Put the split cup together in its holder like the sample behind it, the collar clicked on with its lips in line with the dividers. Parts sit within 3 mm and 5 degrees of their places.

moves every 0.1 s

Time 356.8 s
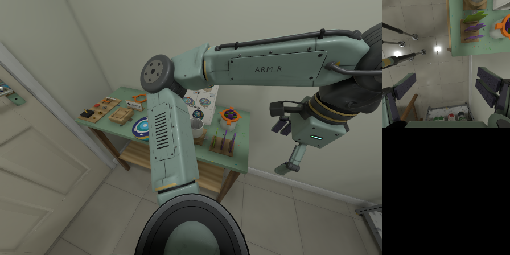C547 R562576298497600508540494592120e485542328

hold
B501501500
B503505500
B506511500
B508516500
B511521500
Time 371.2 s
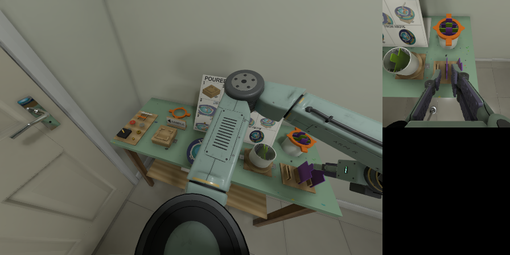C547 R613602297517583552595500469022e536550326

hold
R500500500501501500500
hold
R500500500500500500500
hold
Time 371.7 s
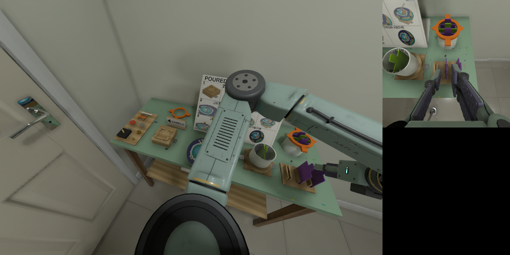C547 R614602297517583553595500469022e537550326

hold
R502507504
R503515509e498505503
R504520512e497507504
R504519512
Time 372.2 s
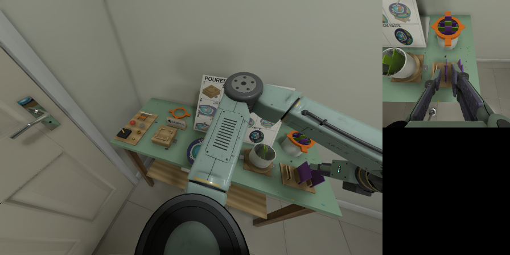C547 R615608300517583553595500469022e536552327

R503516511
R502512508
R501506504
hold
hold
R500500500500500500478
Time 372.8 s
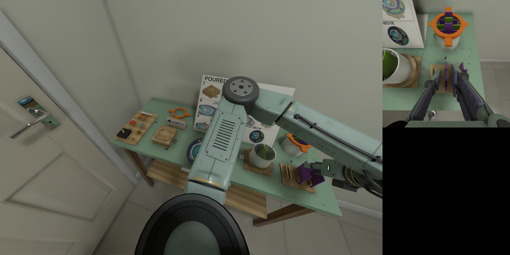C547 R616613304517583553595500469022e535555328

hold
hold
hold
hold
hold
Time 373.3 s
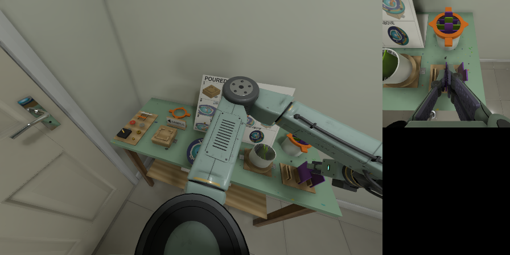C547 R616613304517583553595500469003e535555328

hold
hold
hold
hold
R500491499
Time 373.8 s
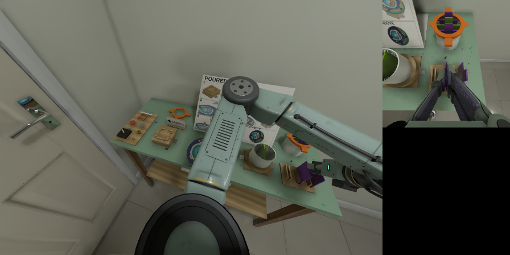C547 R616613304517583553595500469002e535555328

R500481499
R500472500
R500466501e495482496
R498457502e492478495
R492452503e488478496
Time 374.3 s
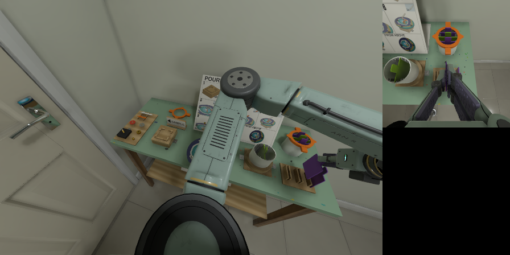C547 R615596304518583552595500469002e533547327

R477460511
R463472519
R455487523
R451496525
R450501525e441509509
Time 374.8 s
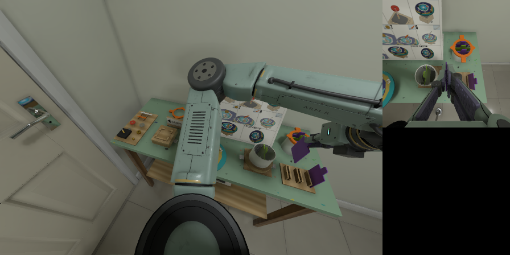C547 R596583314518583553595499468002e510545331

R451502525e442510505
R458501521e448506500
R468501516e456494492
R480501510e470493492
R489500505e484498496
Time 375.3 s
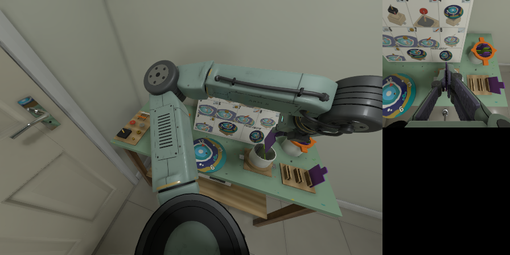C547 R576583324518583553595500469002e485545330

R495501503
R499501501
hold
hold
R500507500
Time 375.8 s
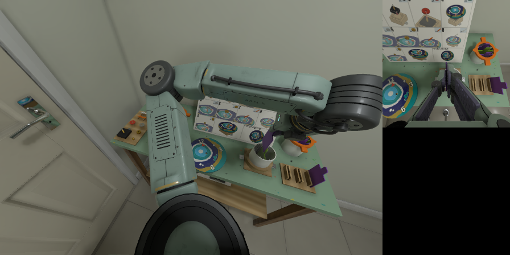C547 R575584324517583553595500469002e483546330

R500514500
R500517500
R500517500
R500515500
R500513500
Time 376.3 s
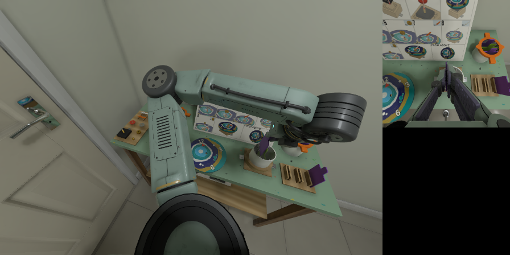C547 R575592324517583553595500469002e483549331

R500514500
R500517499
R500522500
R500527500e500509503
R500529500e501509503
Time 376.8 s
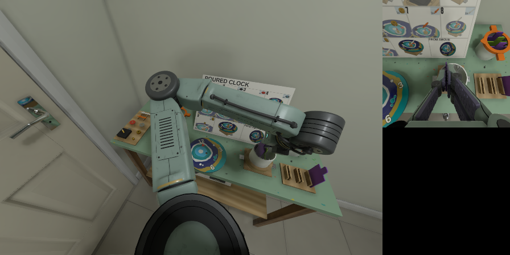C547 R575603324517583553595500469002e483554333

R500527500
R500521499
R500513499
R500505500
hold
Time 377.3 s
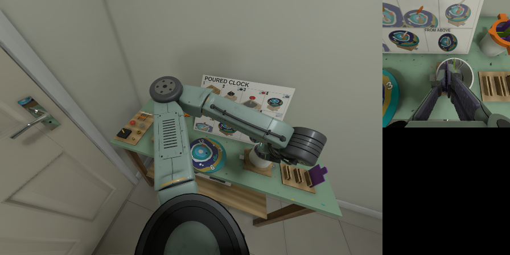C547 R575613324517583553595500469002e484558334

hold
R500500500500500500510
R500500500500500500503
hold
hold
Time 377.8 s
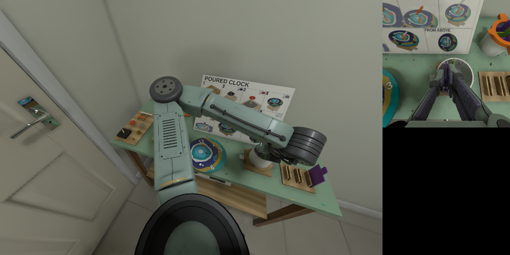C547 R575613324517583553595500469008e484558334

hold
hold
R499491498
R498481495
R497470491
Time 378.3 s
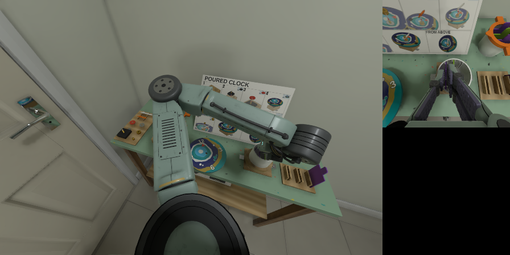C547 R574609323517583553595500469008e484556333

R500464487500500500514
R517472481e527479498
R536485476e550478499
R546497474
R548504474
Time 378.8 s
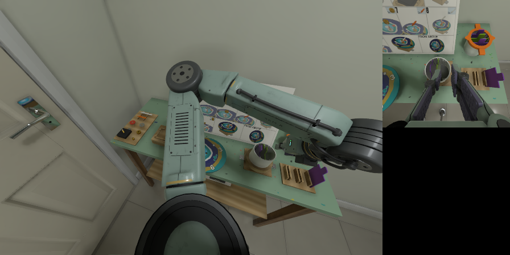C547 R587597312517583553595500469022e502546332

R548507475
R548508475
R550508475
R548507476501501499500e552500482
R540506480e541500483
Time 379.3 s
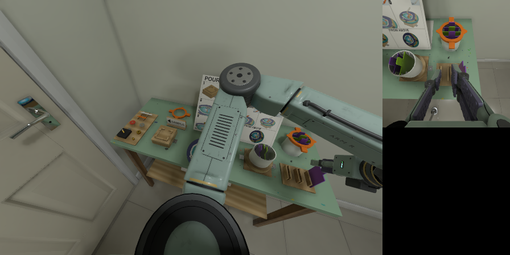C547 R613601299517583553595501469022e535545325

R531505484e531502486
R519504490
R511502495
R504501499
hold
